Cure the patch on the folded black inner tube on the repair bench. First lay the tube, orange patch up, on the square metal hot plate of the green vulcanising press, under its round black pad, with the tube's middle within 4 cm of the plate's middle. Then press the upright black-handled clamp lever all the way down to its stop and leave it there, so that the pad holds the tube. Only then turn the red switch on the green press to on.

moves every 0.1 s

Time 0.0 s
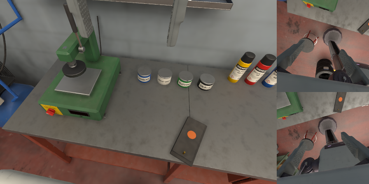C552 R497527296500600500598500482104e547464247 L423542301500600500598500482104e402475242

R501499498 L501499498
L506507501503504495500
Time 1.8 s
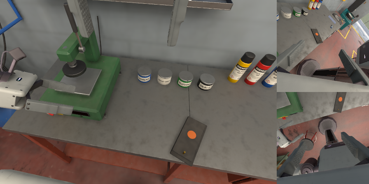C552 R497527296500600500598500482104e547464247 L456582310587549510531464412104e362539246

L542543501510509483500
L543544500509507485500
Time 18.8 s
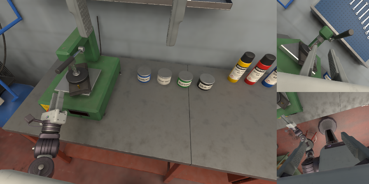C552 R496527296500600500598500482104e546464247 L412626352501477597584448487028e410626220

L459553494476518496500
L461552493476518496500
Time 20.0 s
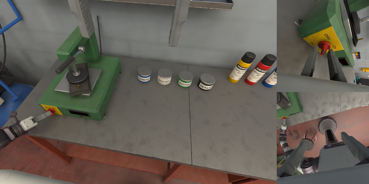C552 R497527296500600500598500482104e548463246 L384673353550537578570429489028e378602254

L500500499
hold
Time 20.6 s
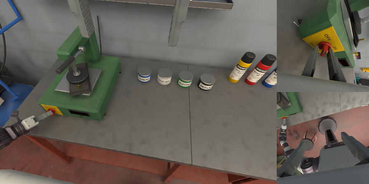C552 R497527296500600500598500482104e548463246 L385673355550537578570429489022e379603256

L503500501500500502500
L500500499502500511500
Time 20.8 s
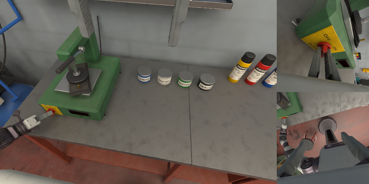C552 R497527296500600500598500482104e547463247 L386674355549537579570429489012e379603256

L499501499504500520500
L498501499504500525500e492491483
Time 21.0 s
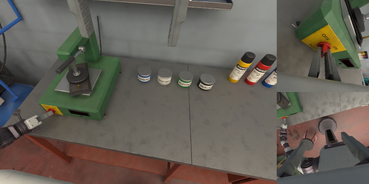C552 R497527296500600500598500482104e547464247 L385674356544541580579440487012e378602253

L498501499504500526496
L498500499504500526500
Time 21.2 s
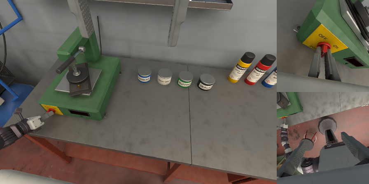C552 R497527296500600500598500482104e547464247 L385674356536546581589457485012e377600250

L498500499504500526500
L498500499504500525500
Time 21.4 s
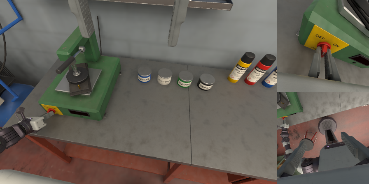C552 R497527296500600500598500482104e547464247 L384674356527550582595474484012e376599247

L498500499504500525500
L498499499505500526500
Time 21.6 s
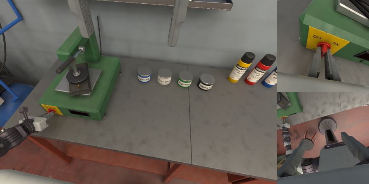C552 R497527296500600500598500482104e547464247 L384675356521551584598488483012e376599245

L498499499505500526500
L498499499505500525500e504506497
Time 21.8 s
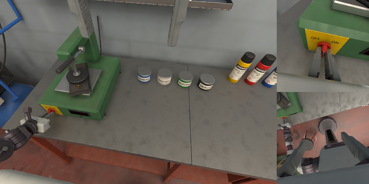C552 R497527296500600500598500482104e547464247 L383675356511551585598508483012e376600244

L499498499505499525500
L499498499505499525500
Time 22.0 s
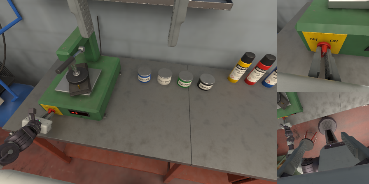C552 R497527296500600500598500482104e547464247 L382674356499549587594530484012e377601243

L499498500505500525500
L499498499505500525500
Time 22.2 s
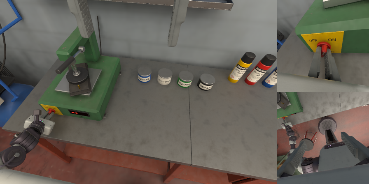C552 R497527296500600500598500482104e548463246 L382674356491545589587548485012e379604242

L499498499504500523500
L500498499504500518500
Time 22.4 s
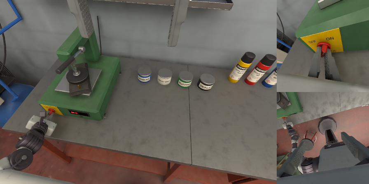C552 R497527296500600500598500482104e547463247 L381674356483541590577562486012e382607242

L501498499503500513500
L501499499502500507500
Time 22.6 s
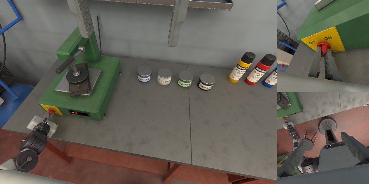C552 R497527296500600500598500482104e547463246 L381674356480538591572569487012e384610242

hold
hold
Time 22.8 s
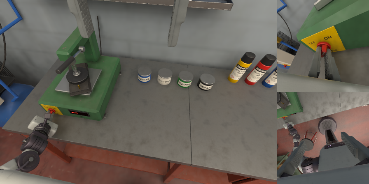C552 R497527296500600500598500482104e547464247 L381674356479536591569571488012e384610242

hold
L502499498500500500514
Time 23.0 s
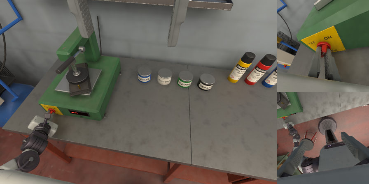C552 R497527296500600500598500482104e547464247 L381674356479536591569571488012e384610242

L502498497500500500540
L503495490501500500540
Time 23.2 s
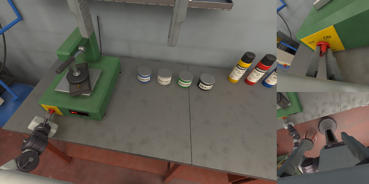C552 R497527296500600500598500482104e547464247 L382674355479537591569571487021e384610242

L505491481501500500539
L508487469
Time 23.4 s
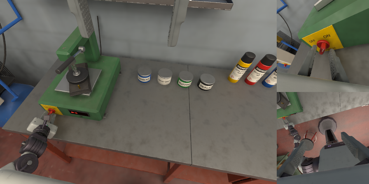C552 R497527296500600500598500482104e547463246 L382673353479536591569571488034e383608239

L509483461
L510481456
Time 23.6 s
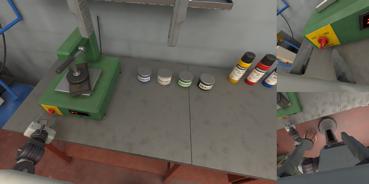C552 R497527296500600500598500482104e547464247 L384669344479537591569571487057e381605233

L510482459
L506489475e494488486
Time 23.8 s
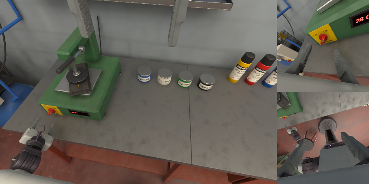C552 R497527296500600500598500482104e547464247 L386666336479537591569571487060e379601227

L502495491
hold
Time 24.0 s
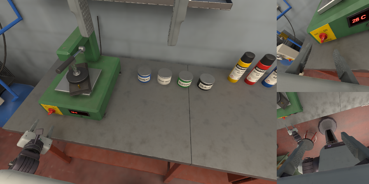C552 R497527296500600500598500482104e547464247 L386664334479536591569571488060e378599227

hold
hold
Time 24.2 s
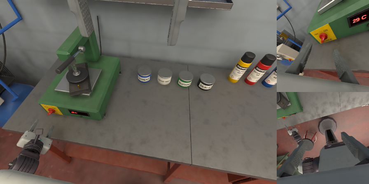C552 R497527296500600500598500482104e547464247 L386664333479536591569571488060e378599226

hold
hold
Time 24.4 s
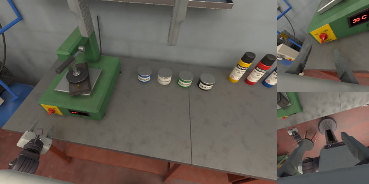C552 R497527296500600500598500482104e547464247 L387664333479536591569571488060e379599226

L501499499
hold
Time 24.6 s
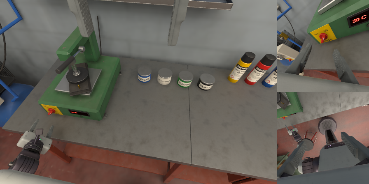C552 R497527296500600500598500482104e547464247 L387664333479536591569571488060e378600227

hold
hold
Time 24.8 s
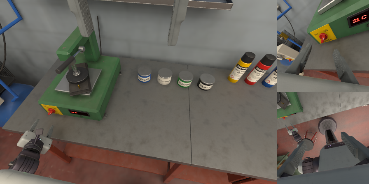C552 R497527296500600500598500482104e547464247 L387664334479536591569571488060e378600227

hold
hold
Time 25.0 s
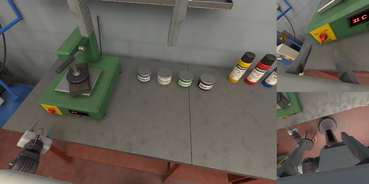C552 R497527296500600500598500482104e547464247 L387664334479536591569571488060e379600226

hold
hold
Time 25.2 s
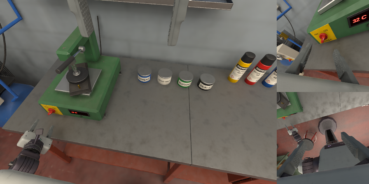C552 R497527296500600500598500482104e547464247 L387664334479536591569571488060e379600226

hold
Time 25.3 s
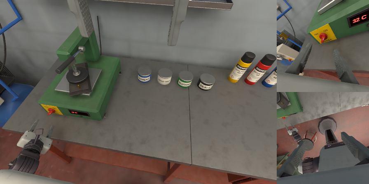C552 R497527296500600500598500482104e547464247 L387664334479536591569571488060e379600226

L501499499
done
